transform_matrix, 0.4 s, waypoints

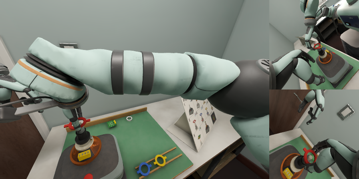R 467 165 1053, 0 0 -100, 88 48 0, 41, tips 13 13 104, 20 67 105, 6 66 106. L 480 313 1086, -17 -5 -99, -26 97 0, 33, tips 13 -8 104, 12 -71 105, 5 -37 62. Base. Head -2 7. Camera 249 -1 1262, 91 -4 -41, -4 -100 1
right matrix: -0.482 0.876 0.003 0.467 0.876 0.482 0.003 0.165 0.001 0.004 -1.000 1.053; gripper: 0.041; thumb: 0.013 0.013 0.104; index: 0.020 0.067 0.105; middle: 0.006 0.066 0.106
left matrix: -0.951 -0.262 -0.166 0.480 -0.258 0.965 -0.049 0.313 0.172 -0.003 -0.985 1.086; gripper: 0.033; thumb: 0.013 -0.008 0.104; index: 0.012 -0.071 0.105; middle: 0.005 -0.037 0.062
base: 0.000 0.000 0.000
head: -0.037 0.128

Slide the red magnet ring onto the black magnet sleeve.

right matrix: -0.487 0.873 0.008 0.469 0.873 0.487 -0.003 0.165 -0.006 0.005 -1.000 1.023; gripper: 0.026; thumb: 0.014 0.027 0.103; index: 0.019 0.060 0.104; middle: 0.006 0.057 0.104
left matrix: -0.951 -0.262 -0.166 0.480 -0.258 0.965 -0.048 0.313 0.173 -0.003 -0.985 1.086; gripper: 0.034; thumb: 0.013 -0.007 0.104; index: 0.013 -0.071 0.105
head: -0.036 0.130
